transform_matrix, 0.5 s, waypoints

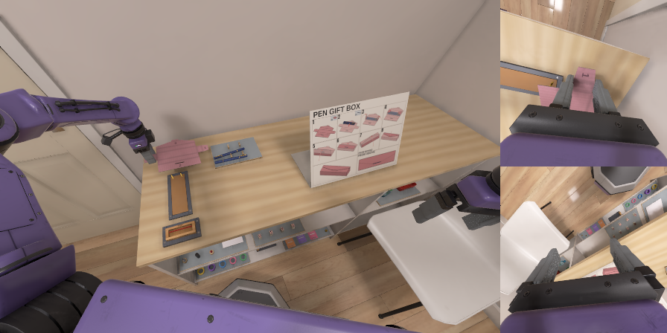R 335 -388 1033, 0 0 -100, 0 100 0, 94. L 543 466 867, 1 0 -100, 87 50 1, 38. Base. Head 8 52. Camera 124 10 1413, 61 9 -79, 14 -99 0
right matrix: -1.000 0.000 0.000 0.335 0.000 1.000 -0.001 -0.388 0.000 -0.001 -1.000 1.033; gripper: 0.094
left matrix: -0.500 0.866 0.007 0.543 0.866 0.500 0.004 0.466 0.000 0.008 -1.000 0.867; gripper: 0.038
base: 0.000 0.000 0.000
head: 0.139 0.907

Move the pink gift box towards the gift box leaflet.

right matrix: -1.000 0.000 0.001 0.336 0.000 1.000 -0.001 -0.388 -0.001 -0.001 -1.000 1.033
left matrix: -0.455 0.890 0.003 0.457 0.890 0.455 0.003 0.272 0.002 0.004 -1.000 0.864; gripper: 0.034
